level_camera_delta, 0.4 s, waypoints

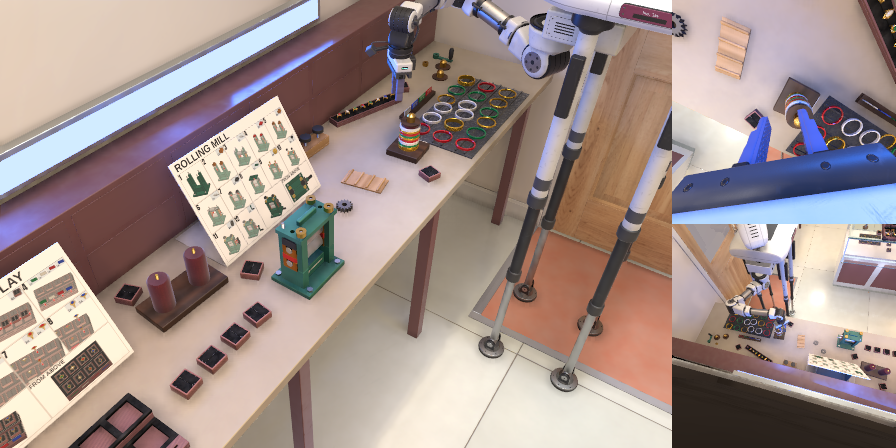R 183 877 1590, 0 100 -1, -17 1 99, 37. Base. Camera 1110, 0 66 75, 100 0 0

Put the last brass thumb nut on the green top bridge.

R542499645501453500500 B500500500
